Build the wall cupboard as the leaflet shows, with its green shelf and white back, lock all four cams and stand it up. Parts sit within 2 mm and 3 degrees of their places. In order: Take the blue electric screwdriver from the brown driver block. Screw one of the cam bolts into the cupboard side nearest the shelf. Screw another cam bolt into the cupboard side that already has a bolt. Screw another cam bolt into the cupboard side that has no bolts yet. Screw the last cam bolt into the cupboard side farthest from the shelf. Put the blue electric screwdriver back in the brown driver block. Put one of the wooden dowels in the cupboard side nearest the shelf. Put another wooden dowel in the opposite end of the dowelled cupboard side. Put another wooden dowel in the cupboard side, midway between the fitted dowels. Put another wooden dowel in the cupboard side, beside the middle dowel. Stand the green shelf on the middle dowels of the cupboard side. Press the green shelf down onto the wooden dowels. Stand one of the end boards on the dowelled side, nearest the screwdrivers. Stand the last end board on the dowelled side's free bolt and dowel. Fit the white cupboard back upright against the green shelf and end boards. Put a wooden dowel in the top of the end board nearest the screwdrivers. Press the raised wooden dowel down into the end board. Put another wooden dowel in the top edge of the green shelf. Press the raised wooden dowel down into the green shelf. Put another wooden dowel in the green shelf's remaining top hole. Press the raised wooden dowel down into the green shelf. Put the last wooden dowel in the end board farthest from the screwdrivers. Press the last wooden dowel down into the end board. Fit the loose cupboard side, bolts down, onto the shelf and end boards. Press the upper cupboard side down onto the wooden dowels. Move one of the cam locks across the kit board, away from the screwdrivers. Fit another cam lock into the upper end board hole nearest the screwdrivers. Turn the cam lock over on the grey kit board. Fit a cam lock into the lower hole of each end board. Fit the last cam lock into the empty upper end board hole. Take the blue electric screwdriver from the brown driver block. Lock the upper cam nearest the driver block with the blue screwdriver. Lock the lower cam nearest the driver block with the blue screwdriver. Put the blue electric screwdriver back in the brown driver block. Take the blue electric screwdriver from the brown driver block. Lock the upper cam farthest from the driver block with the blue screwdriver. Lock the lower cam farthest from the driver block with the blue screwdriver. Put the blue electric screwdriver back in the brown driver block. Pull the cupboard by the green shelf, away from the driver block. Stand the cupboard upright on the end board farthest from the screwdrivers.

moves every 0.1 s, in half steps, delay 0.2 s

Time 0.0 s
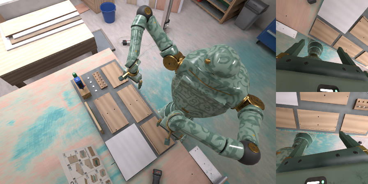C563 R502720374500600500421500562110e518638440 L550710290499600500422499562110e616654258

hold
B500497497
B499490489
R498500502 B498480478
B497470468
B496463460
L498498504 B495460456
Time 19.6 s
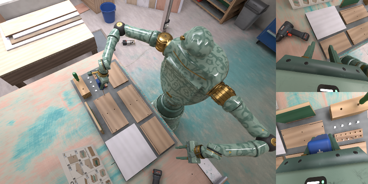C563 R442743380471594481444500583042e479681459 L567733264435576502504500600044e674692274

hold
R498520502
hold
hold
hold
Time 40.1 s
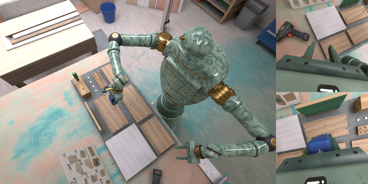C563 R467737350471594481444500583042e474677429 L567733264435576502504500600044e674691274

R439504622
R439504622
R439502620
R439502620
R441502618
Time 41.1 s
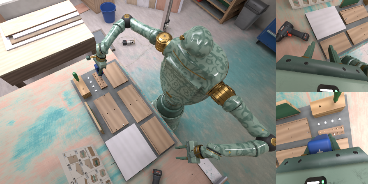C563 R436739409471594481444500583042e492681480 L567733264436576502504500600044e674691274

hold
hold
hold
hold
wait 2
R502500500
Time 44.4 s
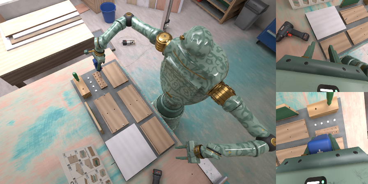C563 R435731414470594481445500584042e494681483 L567733264436576502504500600044e674691274

R593508408e467496460
R594512406e463492450
R593510408e458490434
R593510408
R592508406
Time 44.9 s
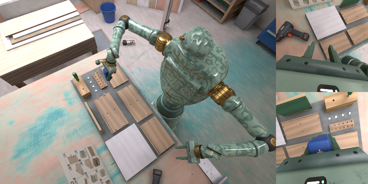C563 R457731391470594482445499584042e487680474 L567733264436576502504500600044e674692274

R593508408
R593510408
R593510408
R593508408
R593506408
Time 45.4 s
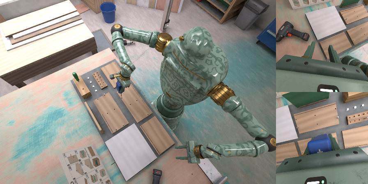C563 R481734367470594482445499584042e476677449 L567733264436576502504500600044e674692274

R595508408
R593508410
R593508410
R589506412
R570504430
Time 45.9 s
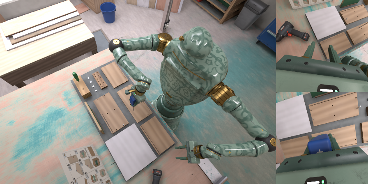C563 R505737343471594482445499584042e476673413 L567733264436577502504500600044e674692274

R547502453
R525500476
R507498492
hold
hold
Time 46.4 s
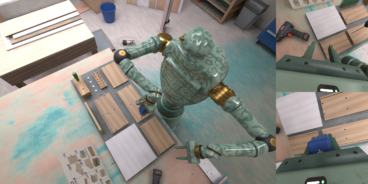C563 R519739329471594482445499584042e485672391 L567733264436576502504500600044e674692274

hold
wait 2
R502504502500498500500
R502510504
Re498516502
hold
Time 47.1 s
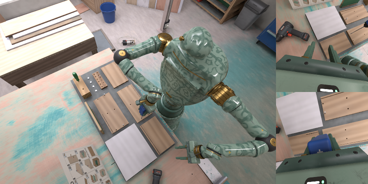C563 R519740329471594481445500583042e485673391 L567733264436576502504500600044e674692274

R500498500
R502502500
R502504500
R500506502
R500506502
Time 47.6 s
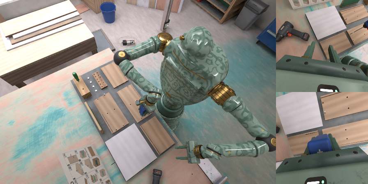C563 R519741329471594481444500583042e485675391 L567733264436576502504500600044e674691274

R500504502
R502502500
R502502502
hold
R500502502
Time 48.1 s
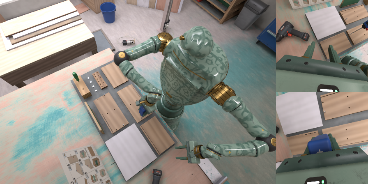C563 R519742330471594481444500583042e485676391 L567733264436576502504500600044e674691274

hold
hold
R500504500
R500508500
R500512502
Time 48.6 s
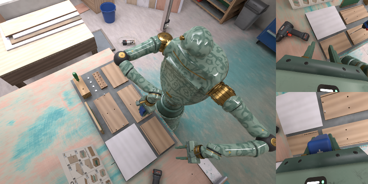C563 R519742330471594481444500583042e485676391 L567733264436576502504500600044e674691274

R500514502
R500516502
hold
hold
R498516500
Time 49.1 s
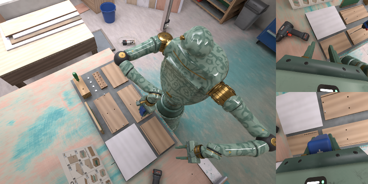C563 R519743330471594481444500583042e485676391 L567733264436576502504500600044e674691274

hold
R500516502
R500516502
hold
R498516500
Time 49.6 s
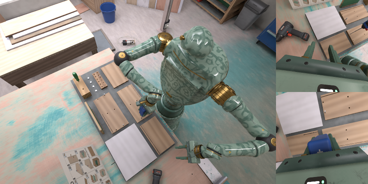C563 R519743330471594481444499583042e485676390 L567733264436576502504500600044e674691274

hold
R500516500
R500516502
hold
R498516502
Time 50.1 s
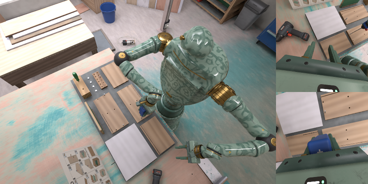C563 R519743330471594481444499583042e485677390 L567733264436576502504500600044e674691274

hold
R498516500
R500516500
hold
R500518502
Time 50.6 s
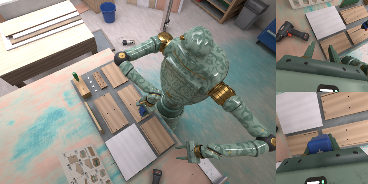C563 R519744330471594481444499583042e485677391 L567733264436576502504500600044e674691274

hold
R498516502
R498516500
hold
R500518500
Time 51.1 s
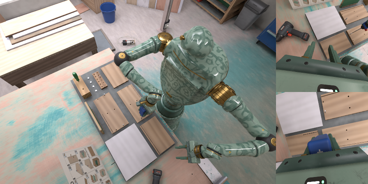C563 R519744330471594481443499582042e485677390 L567733264436576502504500600044e674691274

hold
hold
R498516502
hold
R498516502
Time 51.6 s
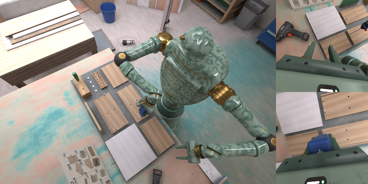C563 R519744330471594481443499582042e485677390 L567733264436576502504500600044e674691274

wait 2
R498506500
R498494500
R500480500
R498466506
R478456525
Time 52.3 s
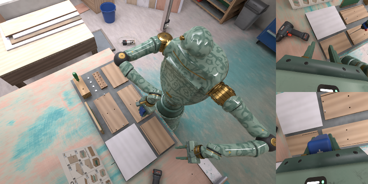C563 R519744330471594481444500583042e485677390 L567733264436576502504500600044e674691274

R453454549
R430470570
R419490585e457512617
R413502589
R413504589
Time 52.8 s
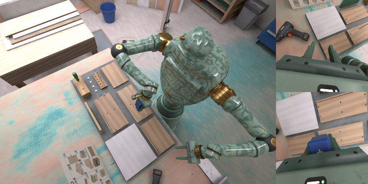C563 R510735338472594481444500583042e479671403 L567733264435576502504500600044e674691274

R413504591
R413504591
R413504591
R411502592
R413502591
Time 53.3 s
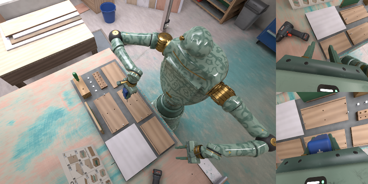C563 R488736361472594481444500583042e474677438 L567733264435576502504500600044e674692274

R413502591
R415502589
R415502589500502500500
R415500589
R413500589
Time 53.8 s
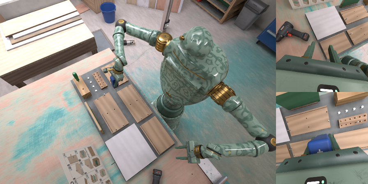C563 R465737385471594481444500583042e483681468 L567733264435576502504500600044e674692274

R413500589
R415500589
R417500589
R421500583
R436500566
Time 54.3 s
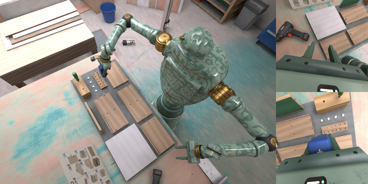C563 R442738408472594481445500583042e493682482 L567733264436576502504500600044e674692274

R459500545
R479496521
R494496506
hold
hold
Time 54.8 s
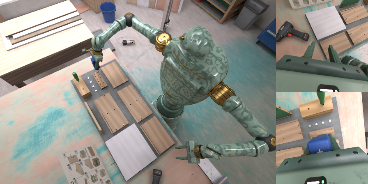C563 R428739423471594481445500583042e495682484 L567733264436576502504500600044e674692274

hold
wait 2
R502500500
R502504500
R502510498
R502512498
